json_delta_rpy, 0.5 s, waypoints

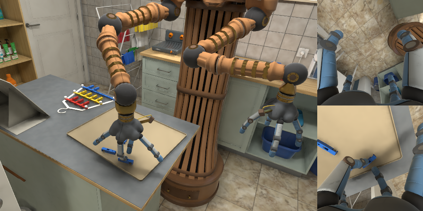R 812 -176 55, 0 0 -100, 100 4 0, 20, tips 0 -20 179, 146 0 157, 0 20 179, -146 0 157. L 580 377 150, 0 0 -100, 0 -100 0, 195, tips 0 110 179, 110 0 179, 0 -110 179, -110 0 179. Base. Camera 1440 141 704, -83 -25 -50, -32 94 6

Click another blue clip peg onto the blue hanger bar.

{"right": {"position": {"x": -1.3, "y": -0.6, "z": -15.5}, "thumb": {"thumb_x": 0.0, "thumb_y": -0.1, "thumb_z": 0.0}, "index": {"index_x": -0.4, "index_y": 0.0, "index_z": 0.4}, "middle": {"middle_x": 0.0, "middle_y": -0.2, "middle_z": -0.9}, "ring": {"ring_x": -0.1, "ring_y": 0.0, "ring_z": -0.1}}, "left": {"position": {"x": -0.3, "y": -0.5, "z": 0.3}, "rotation": {"roll": -0.1, "pitch": -0.1, "yaw": 0.0}}, "base": {"forward": 0.0, "left": 0.3, "turn_left": 0.0}}
